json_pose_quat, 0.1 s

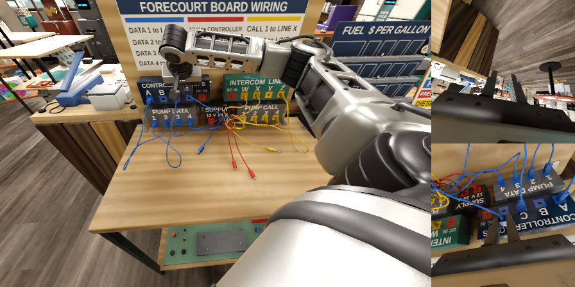R 583 -321 230, 51 -36 -78, 58 82 0, 15. L 445 329 242, 65 0 -76, 0 100 0, 27. Base. Head -40 43. Camera 104 -53 473, 56 -47 -68, -64 -77 0
{"right": {"position": [0.583, -0.321, 0.230], "rotation": [0.313, 0.285, 0.900, -0.100], "gripper": 0.015}, "left": {"position": [0.445, 0.329, 0.242], "rotation": [0.343, 0.001, 0.939, 0.000], "gripper": 0.027}, "base": [0.000, 0.000, 0.000], "head": [-0.696, 0.751]}

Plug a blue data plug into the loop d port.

{"right": {"position": [0.584, -0.322, 0.219], "rotation": [0.313, 0.286, 0.900, -0.100], "gripper": 0.000}, "head": [-0.694, 0.751]}
